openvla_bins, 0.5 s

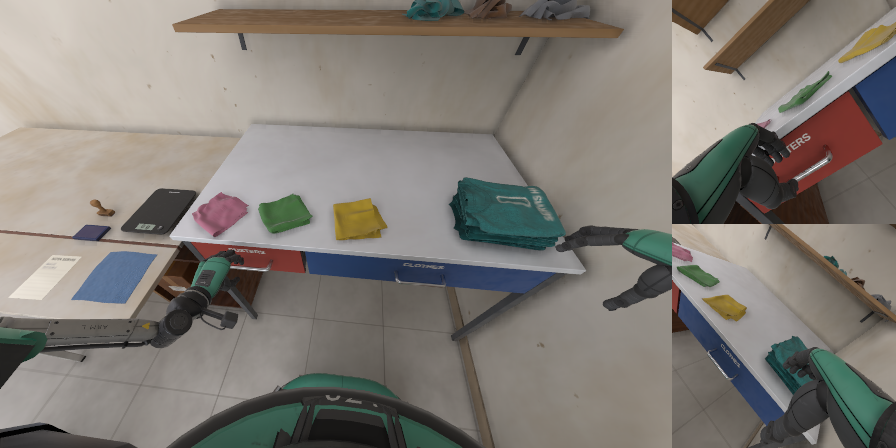R 432 84 383, -8 51 85, -23 -84 48, 88, tips 15 -5 125, 21 99 125, 4 98 125, -13 99 122, -28 99 105. L -280 134 637, 6 18 98, -8 98 -17, 33, tips 15 -24 124, 21 -71 125, 4 -72 125, -12 -72 122, -27 -74 109. Base. Head 6 46. Camera 1353, -1 -65 -76

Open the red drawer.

128 128 128 128 128 128 234 128 128 128 128 128 128 128 128 128 128 128 128 128 128 128 129 133 158 128 128 128 63 128 126 127 128 130 128 128 129 128 128 129 128 128 129 128 128 128 128 128 128
